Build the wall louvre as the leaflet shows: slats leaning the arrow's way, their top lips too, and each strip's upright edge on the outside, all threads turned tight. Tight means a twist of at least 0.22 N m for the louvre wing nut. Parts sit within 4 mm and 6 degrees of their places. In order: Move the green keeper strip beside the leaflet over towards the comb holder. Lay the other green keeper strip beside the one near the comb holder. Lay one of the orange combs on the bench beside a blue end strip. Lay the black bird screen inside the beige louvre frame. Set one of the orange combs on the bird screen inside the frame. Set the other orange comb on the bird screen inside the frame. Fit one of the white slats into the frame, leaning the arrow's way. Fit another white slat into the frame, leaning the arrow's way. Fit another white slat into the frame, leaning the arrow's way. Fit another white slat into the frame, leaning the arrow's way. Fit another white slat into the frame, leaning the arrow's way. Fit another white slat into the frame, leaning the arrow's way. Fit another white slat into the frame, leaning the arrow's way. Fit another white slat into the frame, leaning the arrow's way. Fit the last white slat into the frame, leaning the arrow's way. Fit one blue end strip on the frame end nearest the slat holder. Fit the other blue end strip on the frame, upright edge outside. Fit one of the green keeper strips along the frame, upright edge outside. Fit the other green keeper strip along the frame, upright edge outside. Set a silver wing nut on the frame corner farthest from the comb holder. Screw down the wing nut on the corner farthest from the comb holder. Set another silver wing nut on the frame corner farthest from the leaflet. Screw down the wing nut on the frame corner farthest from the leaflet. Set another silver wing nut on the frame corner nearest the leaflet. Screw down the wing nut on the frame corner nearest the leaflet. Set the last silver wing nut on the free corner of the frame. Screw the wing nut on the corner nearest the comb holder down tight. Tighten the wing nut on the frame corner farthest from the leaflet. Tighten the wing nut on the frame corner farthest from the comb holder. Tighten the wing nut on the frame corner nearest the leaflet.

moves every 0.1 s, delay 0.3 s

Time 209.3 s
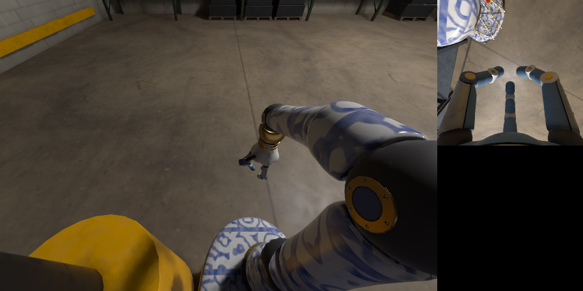C549 R538633334501600500500500600026t500479646i518511646m482510646e539532263 E500549

B524500500
B522500501
B521500501
B519500500
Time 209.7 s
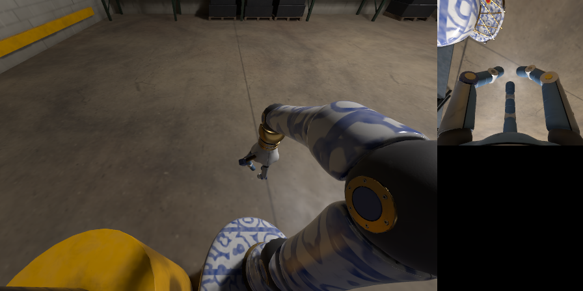C549 R538633335501600500500500600026t500479646i518511646m482510646e539532263 E500549

B517500500
B515500500
B514500500
B512500500
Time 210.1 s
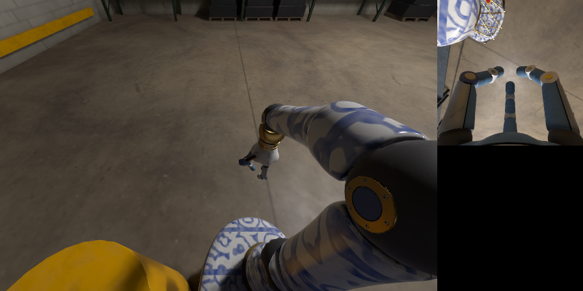C549 R538633335501600500500500600026t500479646i518511646m482510646e539532262 E500549

B511500500
B509500500
B506500500
B504500500
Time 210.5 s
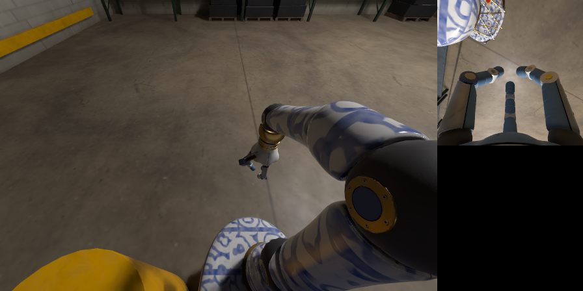C549 R538633335501600500500500600026t500479646i518511646m482510646e539532263 E500549

B503500500
hold
B502500497
B505500491
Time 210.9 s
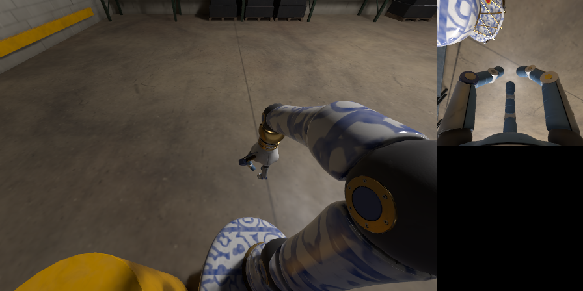C549 R538633335501600500500500600026t500479646i518511646m482510646e539532263 E500549

B510500483
B514500477
B517499471
B520499464
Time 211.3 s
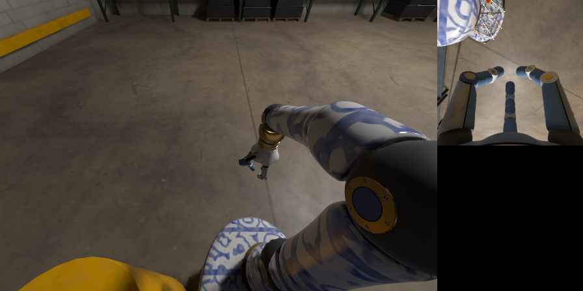C549 R538633335501600500500500600026t500479646i518511646m482510646e539532263 E500549

B524499458
B527499452
B531499447
B533498442
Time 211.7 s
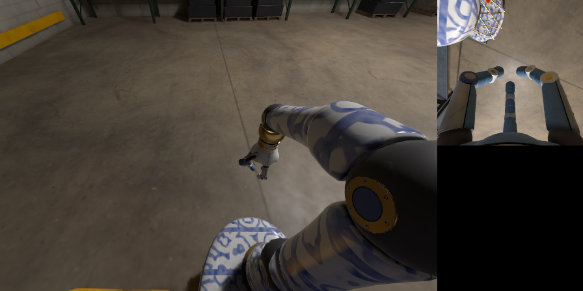C549 R538633335501600500500500600026t500479646i518511646m482510646e539532263 E500549

B536498437
B538498433
B541497429
B543497425
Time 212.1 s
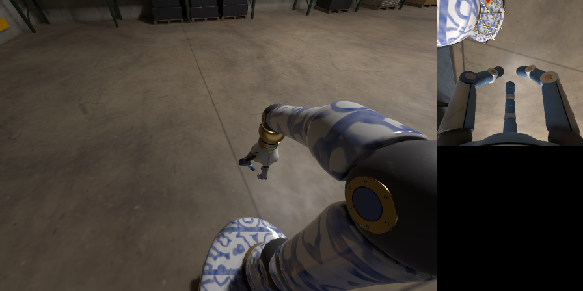C549 R538633335501600500500500600026t500479646i518511646m482510646e539532263 E500549

B545497422
B546497420
B547496418
B547496417
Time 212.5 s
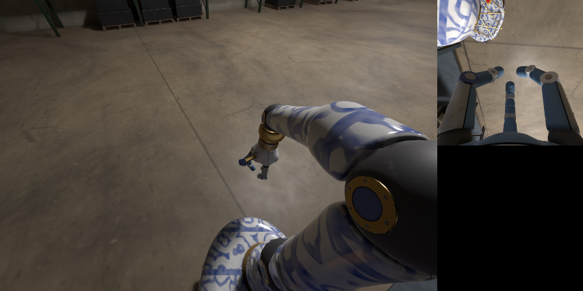C549 R538633335501600500500500600026t500479646i518511646m482510646e539532263 E500549

B548496416
B548496416
B548496416
B547497418
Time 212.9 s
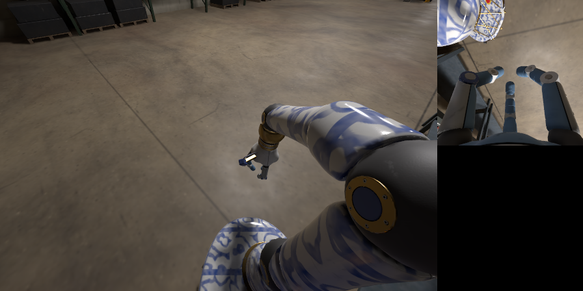C549 R538633335501600500500500600026t500479646i518511646m482510646e539532263 E500549

B547497418
B546497420
B544497423
B542497427
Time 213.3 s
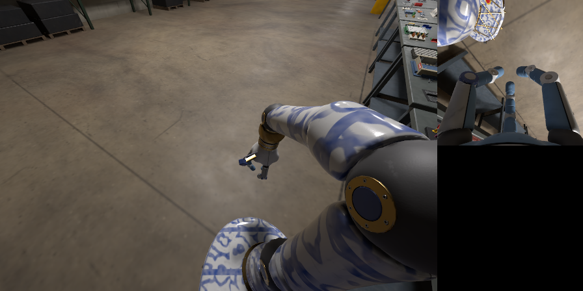C549 R538633335501600500500500600026t500479646i518511646m482510646e538532260 E500549

B540497430
B538497433
B536498438
B533499443
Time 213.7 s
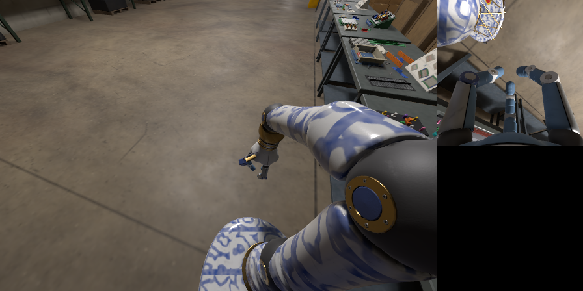C549 R538633335501600500500500600026t500479646i518511646m482510646e539532263 E500549

B530499448
B527499453
B523499460
B519499466
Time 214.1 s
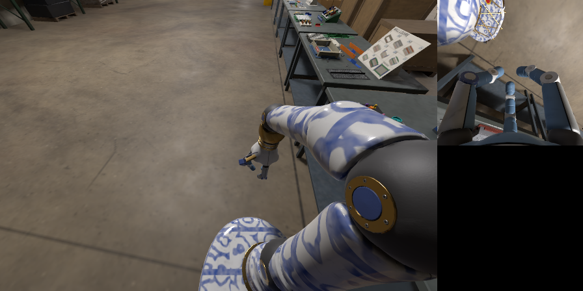C549 R538633335501600500500500600026t500479646i518511646m482510646e539532263 E500549

B516499472
B513500478
B509500485
B504500492
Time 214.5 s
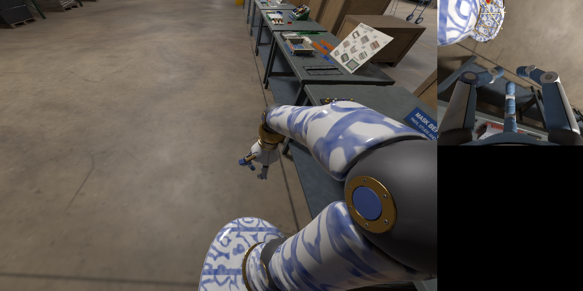C549 R538633335501600500500500600026t500479646i518511646m482510646e538532262 E500549

hold
B501500500
B503500500
B505500500
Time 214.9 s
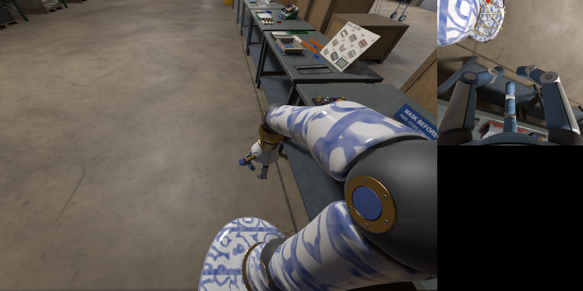C549 R538633335501600500500500600026t500479646i518511646m482510646e539532263 E500549

B507500500
B508500500
B510500500
B511500500
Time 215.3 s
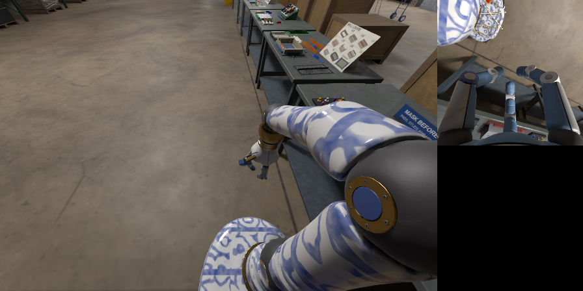C549 R538633335501600500500500600026t500479646i518511646m482510646e539532263 E500549

B513500500
B515500500
B516500501
B518500501
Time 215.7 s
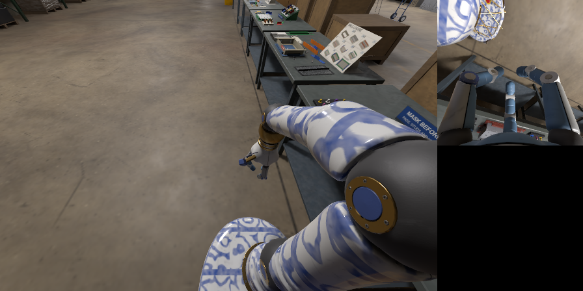C549 R538633335501600500500500600026t500479646i518511646m482510646e539532263 E500549

B519500500
B521500500
B523500500
B524500500
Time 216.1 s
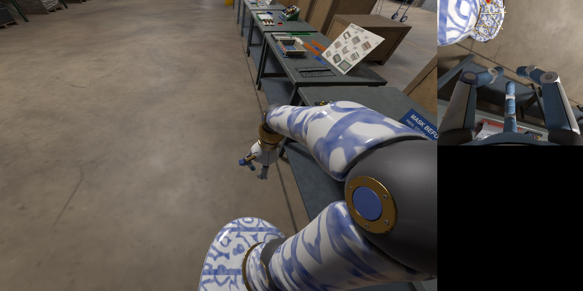C549 R538633335501600500500500600026t500479646i518511646m482510646e539532262 E500549

B525500500
B527500500
B529500500
B530500500
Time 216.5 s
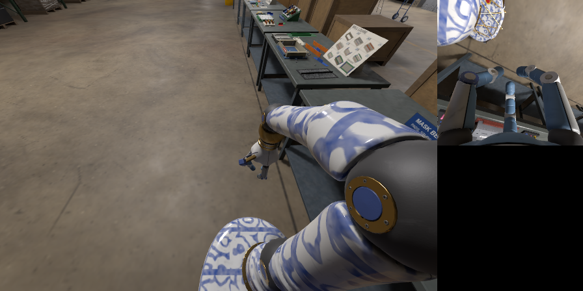C549 R538633335501600500500500600026t500479646i518511646m482510646e539532263 E500549

B531500501
B532500501
B534500500
B535500500
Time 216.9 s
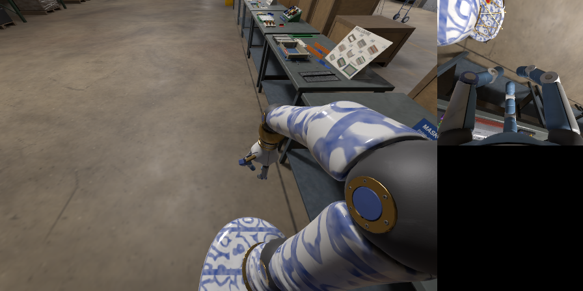C549 R538633335501600500500500600026t500479646i518511646m482510646e539532263 E500549

B536500500
B537500501
B539500501
B540500500
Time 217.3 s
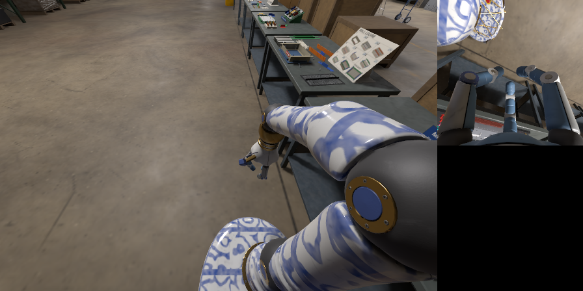C549 R538633335501600500500500600026t500479646i518511646m482510646e539532261 E500549

B541500500
B542500500
B543500501
B544500501
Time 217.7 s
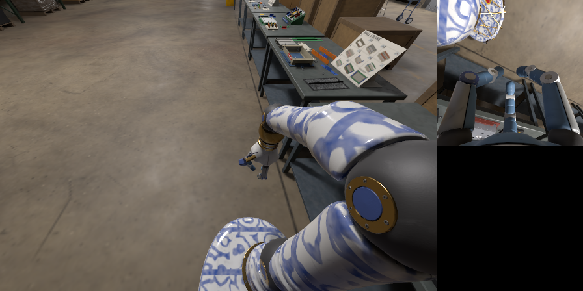C549 R538633335501600500500500600026t500479646i518511646m482510646e539532263 E500549

B545500500
B545500500
B546500500
B547500501
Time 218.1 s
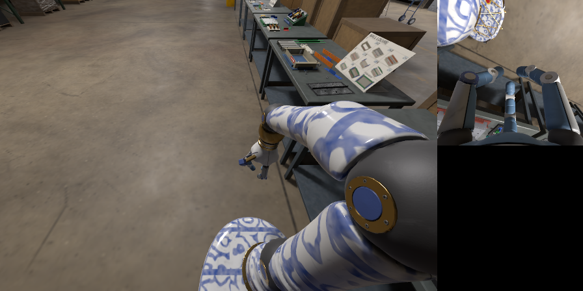C549 R538633335501600500500500600026t500479646i518511646m482510646e539532260 E500549

B548500501
B549500500
B550500500
B550500501
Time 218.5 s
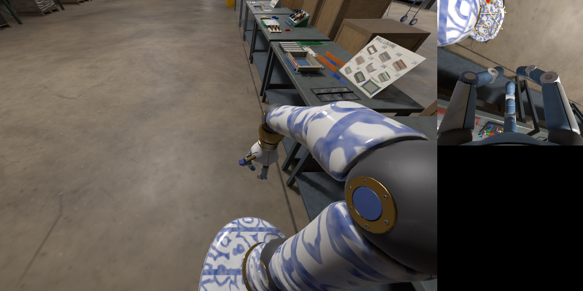C549 R538633335501600500500500600026t500479646i518511646m482510646e539532263 E500549

B550500501
B550500500
B551500500
B552500501
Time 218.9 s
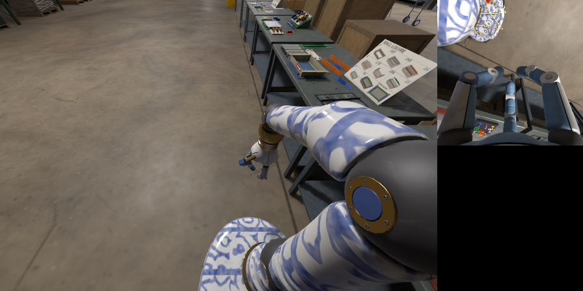C549 R538633335501600500500500600026t500479646i518511646m482510646e539532263 E500549

B552500501
B552500500
B552500500
B553500501
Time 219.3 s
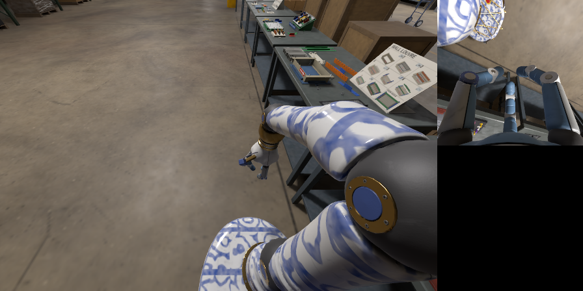C549 R538633335501600500500500600026t500479646i518511646m482510646e539532263 E500549

B553500501
B553500500
B553500500
B553500500
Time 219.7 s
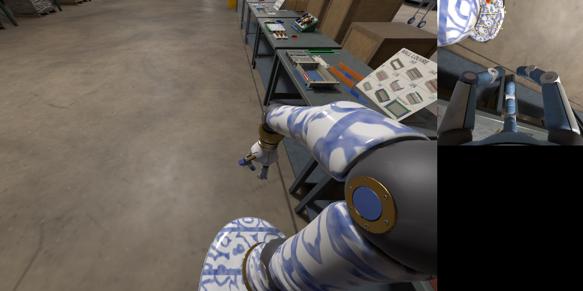C549 R538633335501600500500500600026t500479646i518511646m482510646e539532260 E500549

B553500501
B552500501
B552500501
B552500500
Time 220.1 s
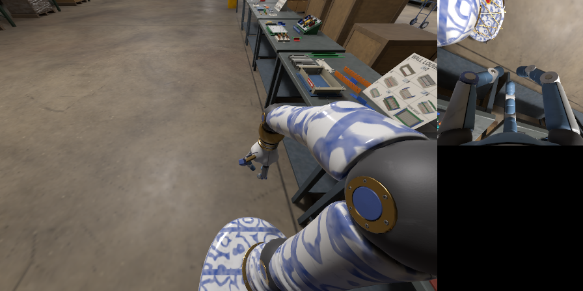C549 R538633335501600500500500600026t500479646i518511646m482510646e539532263 E500549

B552500500
B551500500
B551500501
B550500501
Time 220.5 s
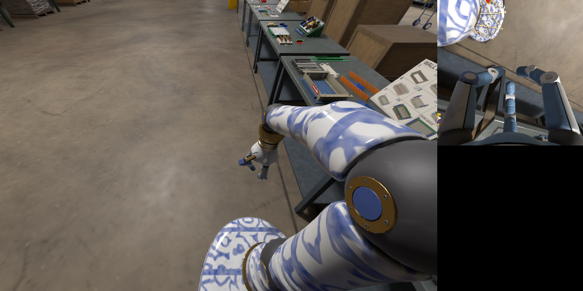C549 R538633334501600500500500600026t500479646i518511646m482510646e539532263 E500549

B550500501
B549500500
B549500500
B548500500
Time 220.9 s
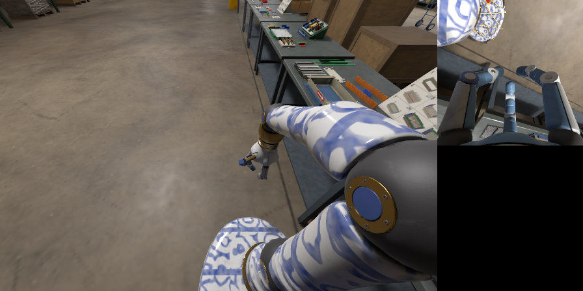C549 R538633335501600500500500600026t500479646i518511646m482510646e539532263 E500549

B547500501
B546501501
B546501500
B545500500
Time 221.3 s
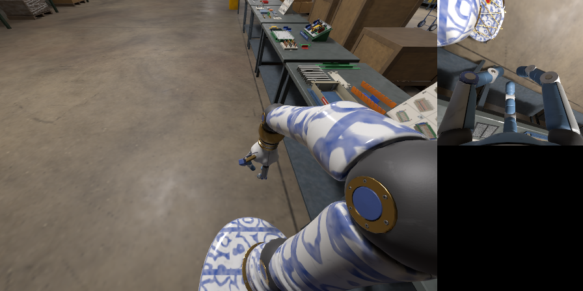C549 R538633334501600500500500600026t500479646i518511646m482510646e539532263 E500549

B544499500
B543500501
B542500501
B541500500
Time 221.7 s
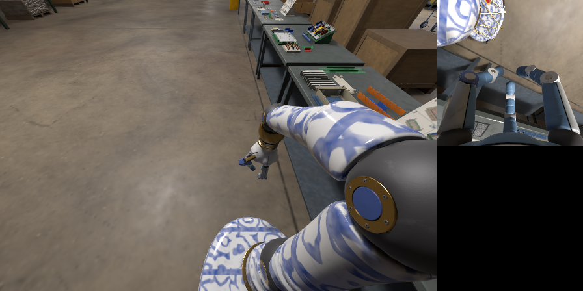C549 R538633335501600500500500600026t500479646i518511646m482510646e539532263 E500549

B539500500
B538500500
B538500501
B536500501
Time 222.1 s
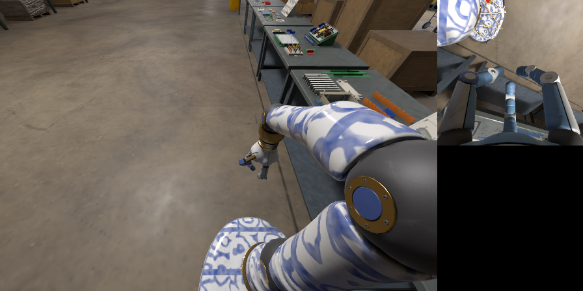C549 R538633335501600500500500600026t500479646i518511646m482510646e539532261 E500549

B535500500
B533500500
B533500500
B531500500
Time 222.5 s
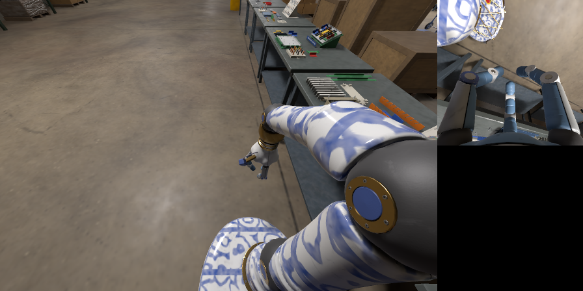C549 R538633335501600500500500600026t500479646i518511646m482510646e539532263 E500549

B530500500
B528500501
B527500501
B525500500
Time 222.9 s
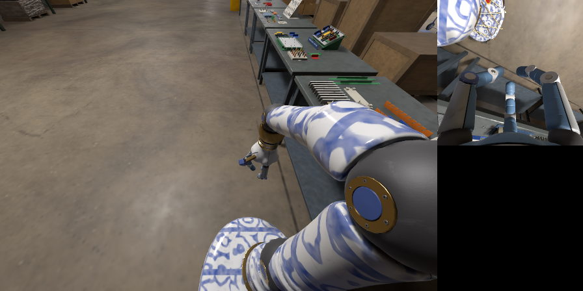C549 R538633335501600500500500600026t500479646i518511646m482510646e539532261 E500549

B524500500
B523500500
B521500500
B519500500
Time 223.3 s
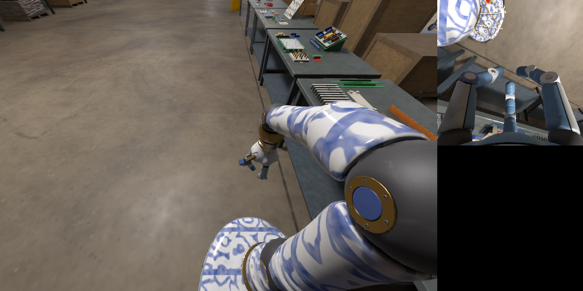C549 R538633335501600500500500600026t500479646i518511646m482510646e539532262 E500549

B518500500
B517500500
B515500500
B513500500
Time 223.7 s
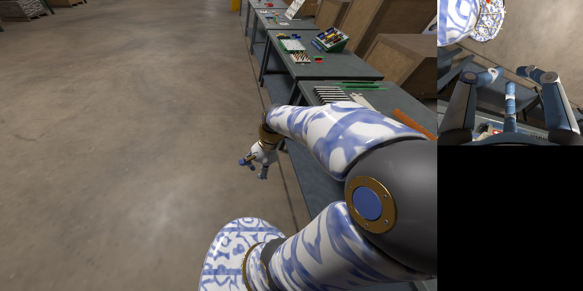C549 R538633335501600500500500600026t500479646i518511646m482510646e539532263 E500549

B511500500
B509500501
B508500501
B507500500
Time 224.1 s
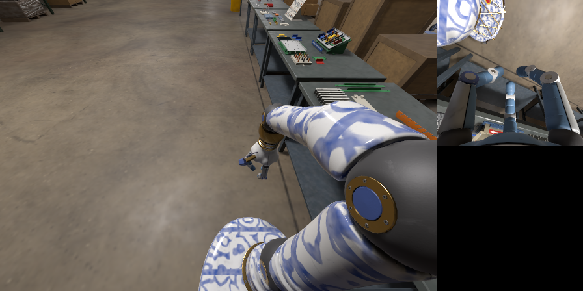C549 R538633335501600500500500600026t500479646i518511646m482510646e539532263 E500549

B505500499
hold
B501500500
B502500498
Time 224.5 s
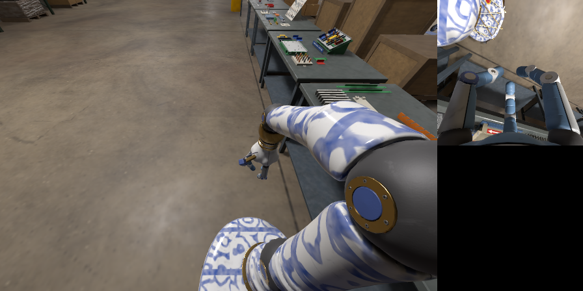C549 R538633334501600500500500600026t500479646i518511646m482510646e539532263 E500549

B504500492
B506500485
B508500478
B511501472
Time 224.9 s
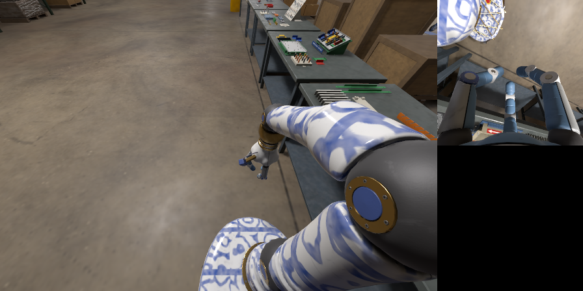C549 R538633335501600500500500600026t500479646i518511646m482510646e539532263 E500549

B514501465
B517500459
B519499453
B522500447
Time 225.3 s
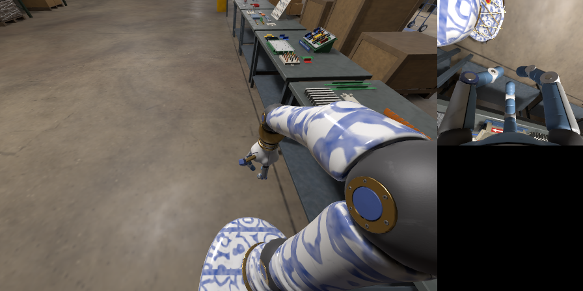C549 R538633335501600500500500600026t500479646i518511646m482510646e539532263 E500549

B524500442
B525500437
B527499433
B529499429
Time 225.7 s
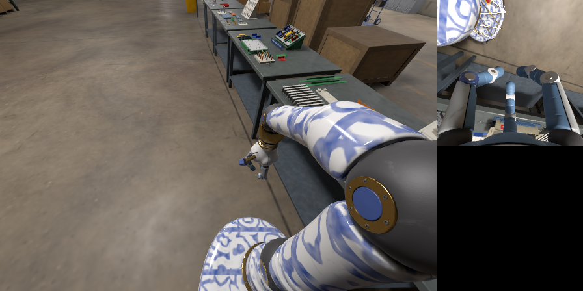C549 R538633335501600500500500600026t500479646i518511646m482510646e539532263 E500549

B530499426
B531499423
B532499421
B533499419
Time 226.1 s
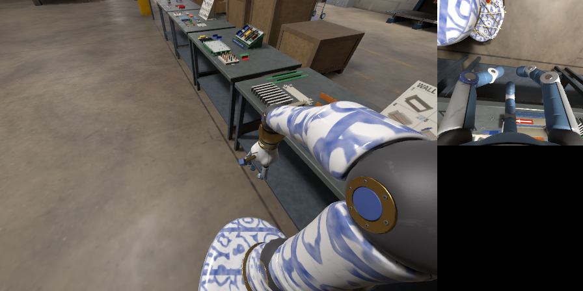C549 R538633334501600500500500600026t500479646i518511646m482510646e539532263 E500549

B534499417
B534499416
B534499416
B534499417
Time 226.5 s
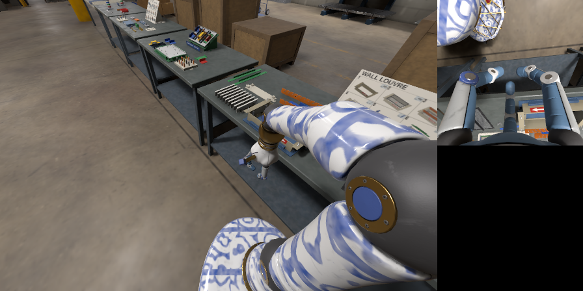C549 R538633335501600500500500600026t500479646i518511646m482510646e538532261 E500549

B533499417
B533499419
B532499421
B531499424
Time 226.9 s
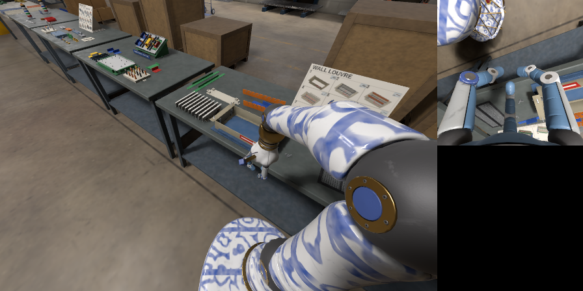C549 R538633334501600500500500600026t500479646i518511646m482510646e538532261 E500549

B530499426
B528499430
B527499434
B525500439
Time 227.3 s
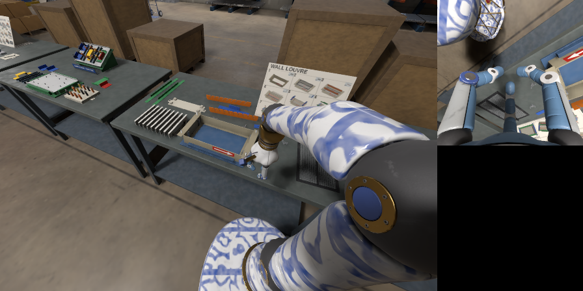C549 R538633335501600500500500600026t500479646i518511646m482510646e539532263 E500549

B523500444
B520500449
B518500455
B516500461
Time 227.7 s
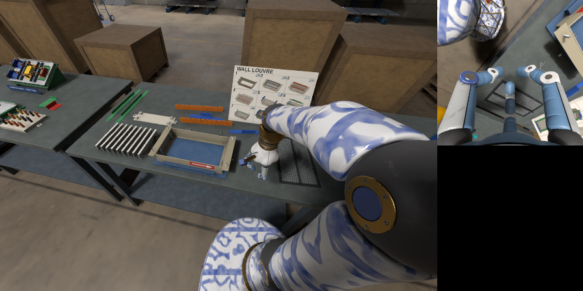C549 R538633335501600500500500600026t500479646i518511646m482510646e539532262 E500549

B513500467
B511500473
B508500480
B505500487
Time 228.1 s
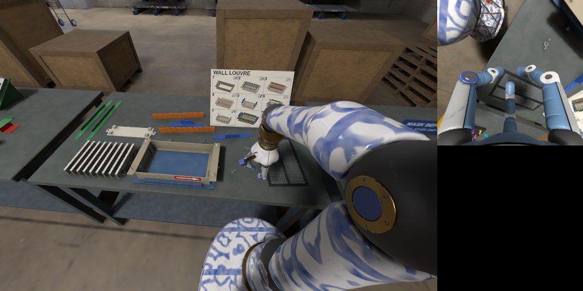C549 R538633334501600500500500600026t500479646i518511646m482510646e539532263 E500549

B503500494
hold
hold
hold
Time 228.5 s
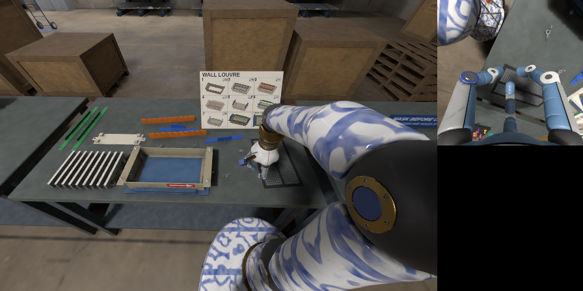C549 R538633335501600500500500600026t500479646i518511646m482510646e539532263 E500549

R506502504500492500500
R512504510500484500500
R518507515500476500500
R523509518500468500500
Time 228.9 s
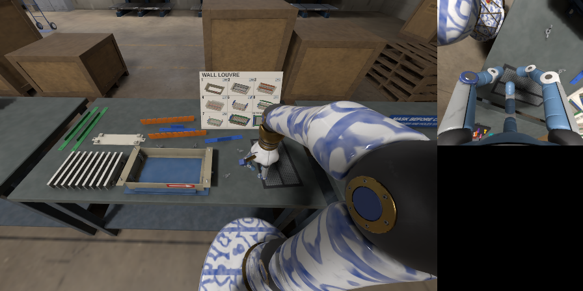C549 R539634335501600500495500600026t500479646i518511646m482510646e539532264 E500549

R528510522500461499500
R532511525501456499500
R534512527501454500500
R534513527500454499500
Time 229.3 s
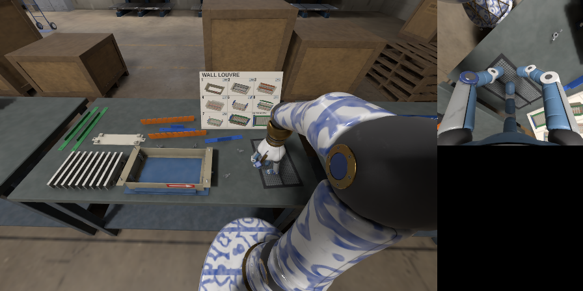C549 R548637343500600499452501587026t500479646i518511646m482510646e538533274 E500549

R532512525501456499500
R530511523501459499500
R525509519501466499500
R519507515501473500500
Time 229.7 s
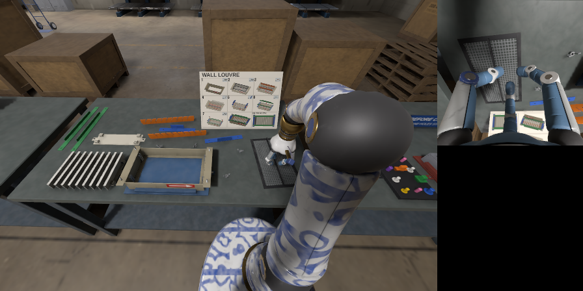C549 R563643354500600500407500538026t500479646i518511646m482510646e540537289 E500549

R512504510501482500500
R507502505500490499500
R503501502500495499500
R501500501
